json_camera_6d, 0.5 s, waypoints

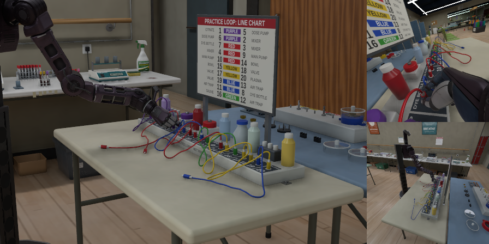R -21 8 2006, 73 52 44, 35 27 -90, 1, tips 9 28 104, 16 46 106, 5 38 53, -9 36 47, -18 35 43. Base. Camera 526, 0 -97 -22
{"arm": {"position": [-0.021, 0.008, 2.006], "rotation": [0.587, -0.809, -0.013, 0.351, 0.269, -0.897], "gripper": 0.001, "thumb": [0.009, 0.028, 0.104], "index": [0.016, 0.046, 0.106], "middle": [0.005, 0.038, 0.053], "ring": [-0.009, 0.036, 0.047], "little": [-0.018, 0.035, 0.043]}, "base": [0.000, 0.000, 0.000]}

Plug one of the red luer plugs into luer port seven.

{"arm": {"position": [-0.021, 0.008, 2.006], "rotation": [0.587, -0.809, -0.014, 0.351, 0.269, -0.897], "gripper": 0.000, "thumb": [0.014, 0.043, 0.100], "index": [0.016, 0.032, 0.100], "middle": [0.005, 0.037, 0.054], "ring": [-0.009, 0.036, 0.046], "little": [-0.018, 0.034, 0.043]}, "base": [0.000, 0.000, 0.000]}
